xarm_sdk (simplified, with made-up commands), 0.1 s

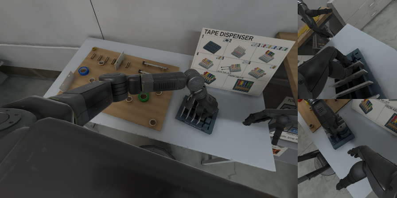R 333 -358 139, -71 27 -66, 68 53 -51, 96, tips 15 -12 123, 21 106 124, 4 106 125, -13 107 122, -28 104 102. L 372 -150 65, -5 -3 -100, 12 99 -3, 3, tips 15 -35 125, 24 -52 126, 6 -53 124, -11 -42 56, -22 -42 51. Base. Head 19 61. Camera 58 18 673, 45 16 -88, 32 -95 -1
right.set_servo_cartesian([332.6, -358.0, 139.3, -142.1, -33.9, 104.8])
right.set_gripper_position(850)
right.move_thumb(15.0, -12.1, 123.0)
right.move_index(21.1, 105.7, 124.2)
right.move_middle(4.0, 106.4, 125.3)
right.move_ring(-12.5, 106.8, 121.6)
right.move_little(-28.1, 104.4, 102.2)
left.set_servo_cartesian([372.1, -150.0, 64.6, -178.2, -2.7, 172.7])
left.set_gripper_position(22)
left.move_thumb(15.1, -34.7, 125.0)
left.move_index(24.3, -51.7, 126.2)
left.move_middle(6.3, -52.7, 124.2)
left.move_ring(-10.6, -42.5, 56.0)
left.move_little(-22.0, -41.5, 51.3)
base.move(0.0, 0.0, 0.0)
head.move(18.7, 60.8)

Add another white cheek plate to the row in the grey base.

right.set_servo_cartesian([332.6, -358.0, 139.4, -142.2, -33.9, 104.8])
right.move_thumb(14.9, -12.0, 123.1)
right.move_index(21.1, 105.6, 124.3)
right.move_middle(3.9, 106.3, 125.3)
right.move_ring(-12.6, 106.7, 121.6)
right.move_little(-28.2, 104.3, 102.2)
left.set_servo_cartesian([372.4, -149.2, 70.5, -178.2, -2.7, 172.7])
left.set_gripper_position(140)
left.move_thumb(15.6, -27.7, 123.9)
left.move_index(24.2, -62.5, 126.1)
left.move_middle(6.3, -63.8, 124.8)
left.move_ring(-10.1, -40.5, 58.0)
left.move_little(-22.0, -40.5, 53.8)
base.move(0.1, 0.1, 0.0)
